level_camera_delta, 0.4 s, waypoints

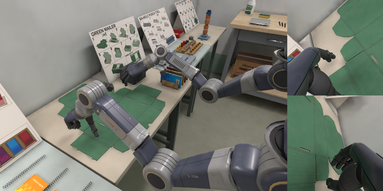R -73 548 870, -38 90 23, -84 -23 -50, 30, tips 15 25 124, 21 69 125, 4 70 126, -12 70 122, -28 72 109. L -227 542 522, 6 100 -4, 85 -7 -52, 96, tips 15 12 123, 23 -106 124, 6 -106 125, -10 -40 66, -21 -39 59. Base. Camera 1402, 0 59 81, 100 0 0

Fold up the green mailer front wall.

R491512509505488503500t500500500i500500500m500500499l500500500 L496518503500500500500t500500500i499500500m500500500r500500501l501500500 B500500500
